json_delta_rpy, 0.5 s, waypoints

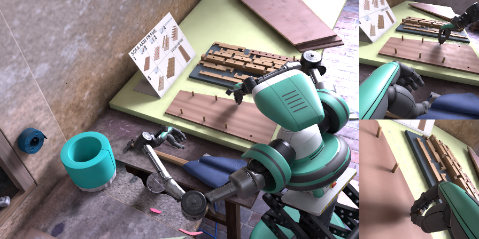R 550 -136 78, 4 -1 -100, 89 -46 4, 2, tips 16 38 125, 24 52 126, 6 56 126, -10 42 58, -22 41 52. L 499 295 172, -48 -46 -75, -70 71 1, 31, tips 15 -24 124, 22 -70 126, 4 -70 125, -13 -71 121, -27 -72 109. Base. Camera -406 944 1445, 57 -41 -71, -68 -73 -12

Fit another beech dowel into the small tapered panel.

{"right": {"position": {"x": 0.1, "y": 0.0, "z": 0.1}, "grip": 0.30, "thumb": {"thumb_x": -0.1, "thumb_y": -12.5, "thumb_z": 0.0}, "index": {"index_x": 0.0, "index_y": 16.4, "index_z": -0.1}, "middle": {"middle_x": 0.5, "middle_y": 12.6, "middle_z": -0.6}, "ring": {"ring_x": 0.0, "ring_y": -1.0, "ring_z": 4.2}, "little": {"little_x": 1.0, "little_y": -2.0, "little_z": 5.0}}, "left": {"grip": 0.33, "thumb": {"thumb_x": 0.1, "thumb_y": -0.2, "thumb_z": 0.0}, "middle": {"middle_x": -0.2, "middle_y": -0.2, "middle_z": 0.1}, "ring": {"ring_x": 0.0, "ring_y": -0.8, "ring_z": 0.0}, "little": {"little_x": -0.1, "little_y": -0.2, "little_z": 0.0}}}
